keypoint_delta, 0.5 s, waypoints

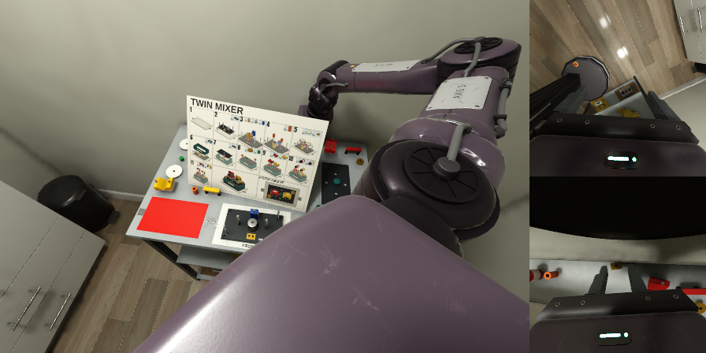R 172 605 645, 1 91 41, 100 0 -2, 36. L -413 494 -92, 0 100 0, -72 0 69, 110. Base. Head -46 56. Camera 687, 0 83 56, 100 0 0

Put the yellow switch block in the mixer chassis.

R499552500495501496495501503 L500500500500500500500500500 B500500500 E501500
